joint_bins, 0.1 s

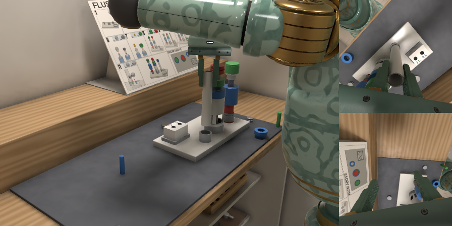R joints 124 20 -115 70 152 -105 138, 560 -147 298, -1 0 -100, -88 -47 1, 68. L joints 103 33 -94 119 137 -114 -103, 369 121 195, -9 10 -99, 72 69 0, 25. Torso joints 353. Base. Camera -264 810 483, 70 -61 -38, -66 -75 1

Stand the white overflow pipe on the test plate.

128 128 128 128 128 128 128 158 127 127 127 127 128 128 128 0 128 128 128 128
